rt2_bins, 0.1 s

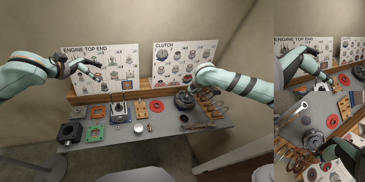R 475 -425 1022, 28 -79 -54, 31 61 -73, 0, tips 13 35 104, 14 45 105, 5 38 53. L 479 88 1195, 6 -78 -62, -100 -4 -4, 81, tips 13 10 103, 18 -89 104, 3 -89 105. Base. Camera 106 -13 1447, 69 -11 -71, -14 -99 1

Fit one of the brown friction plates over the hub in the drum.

0 127 130 125 119 129 140 255 128 128 128 128 128 128 128 128 128 128 128 128 128 128 128 0 128 128 128 128 128 128 128 128 128 128 128 128
